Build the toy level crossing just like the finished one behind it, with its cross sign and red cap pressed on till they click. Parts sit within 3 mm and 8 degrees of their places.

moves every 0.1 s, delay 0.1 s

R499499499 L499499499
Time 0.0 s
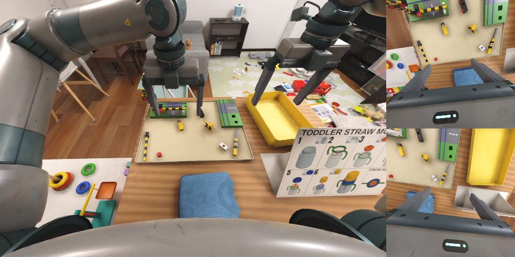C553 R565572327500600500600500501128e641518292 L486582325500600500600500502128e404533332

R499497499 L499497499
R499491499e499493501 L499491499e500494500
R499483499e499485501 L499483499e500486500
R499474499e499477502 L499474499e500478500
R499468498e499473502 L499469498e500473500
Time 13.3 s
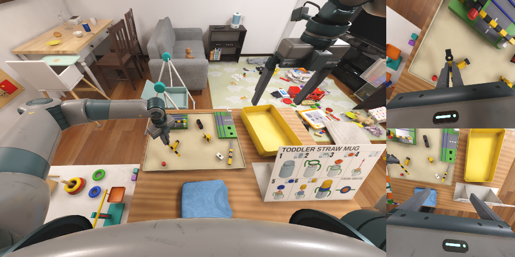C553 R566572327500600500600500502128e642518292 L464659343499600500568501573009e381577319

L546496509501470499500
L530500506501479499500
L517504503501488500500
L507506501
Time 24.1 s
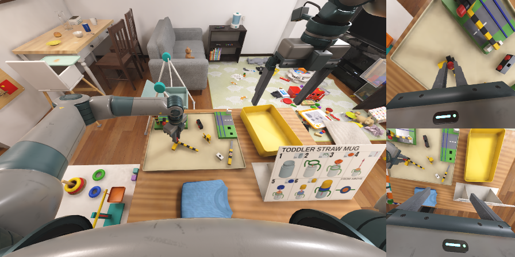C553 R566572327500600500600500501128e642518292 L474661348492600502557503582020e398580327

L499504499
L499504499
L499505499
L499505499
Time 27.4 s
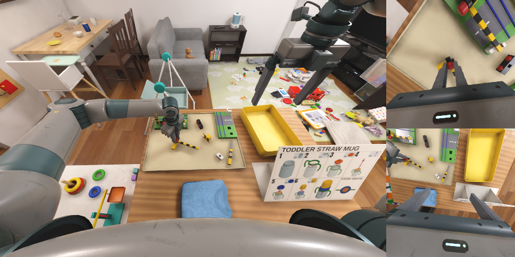C553 R565572327499600500600501501128e642518292 L474663348499600501557500582020e394582324

R466533511494504503500 L499505499
R457542515492505504490
R451548517491505504500e466517544 L499496500
R448551518490506504490e461520546 L499488499
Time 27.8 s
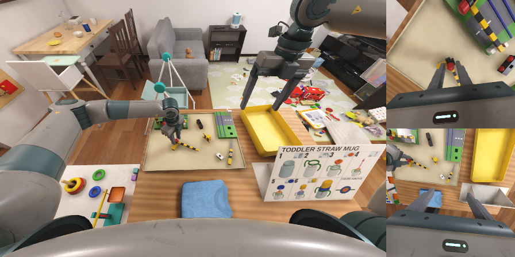C553 R555583331496600492600504497104e636521301 L474665348499600501557500582035e394583324

R446552518490506504500e459523545 L499476498
R445553518490506505490 L498466497
R445553518490506505500 L494456493
R446554518490506505491 L489448488500500500503
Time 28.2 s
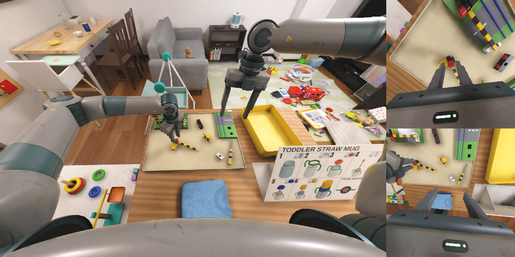C553 R537600338491598480599507490084e623528315 L473657348499600501557500582035e393580325

R446554519490506504500 L483443481
R446554519490506504490e451540532 L477442475
R445553519490505504500e448542529 L473443470
R446553519490505504491e447543525 L471445468499500499500
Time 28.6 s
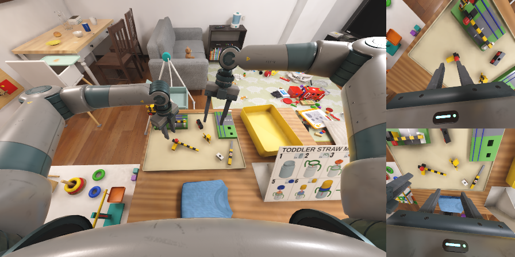C553 R519619344485594469598510482065e608541328 L468639342500600501557499582038e386570324

R446553519490506504500 L472449470
R446553519490506503490 L475455473
R446553519490506503500 L481465479
R447553519490505503492 L488476484
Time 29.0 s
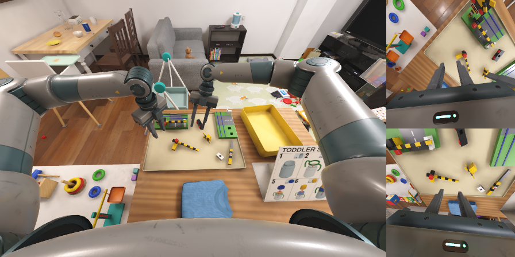C553 R502636351479588458596511475046e590555336 L459622333501600501557499582038e376560319

R449552517490505503500 L493487491
R453549514491505503496 L498494495
R461542510493504502500
R471533505495503502500
